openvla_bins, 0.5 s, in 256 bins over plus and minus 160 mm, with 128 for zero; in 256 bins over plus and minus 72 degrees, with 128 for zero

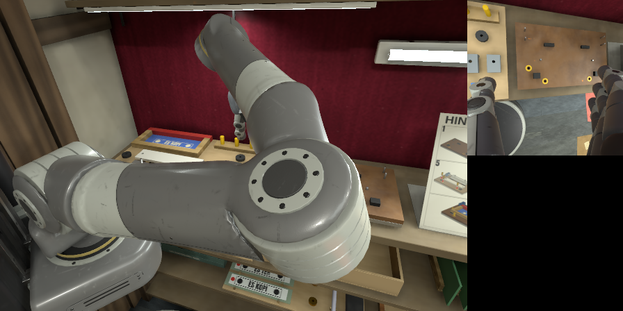R 98 -63 732, 43 54 72, 87 -3 -50, 152, tips 0 -92 176, 30 90 178, 0 90 178, -30 90 178. Camera 582, -5 -84 -54

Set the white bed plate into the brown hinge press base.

130 156 146 128 128 128 255 128 128 128 128 128 128 128 128 128 128 128 128
